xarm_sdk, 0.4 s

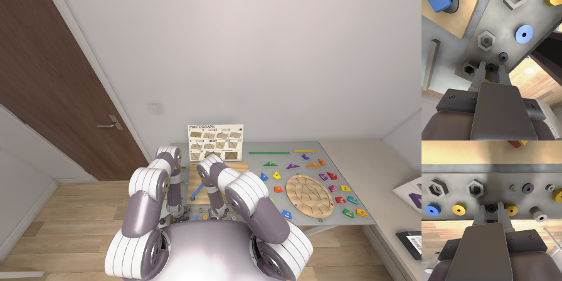R 248 -42 13, 0 0 -100, 18 -98 0, 28. L 253 172 13, 0 0 -100, -92 -40 0, 29. Base. Camera 22 0 954, 67 -1 -74, -2 -100 0
right.set_servo_cartesian([248.0, -41.9, 12.5, 179.8, -0.1, 10.4])
right.set_gripper_position(251)
left.set_servo_cartesian([253.5, 171.9, 12.6, -179.8, -0.2, -66.2])
left.set_gripper_position(260)
base.move(0.0, 0.0, 0.0)

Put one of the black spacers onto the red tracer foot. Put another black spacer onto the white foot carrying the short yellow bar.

right.set_servo_cartesian([247.5, -41.6, 10.9, 179.9, -0.1, 10.4])
right.set_gripper_position(0)
left.set_servo_cartesian([253.9, 171.5, 10.6, -179.7, -0.2, -66.2])
left.set_gripper_position(0)
base.move(0.0, 0.1, 0.0)
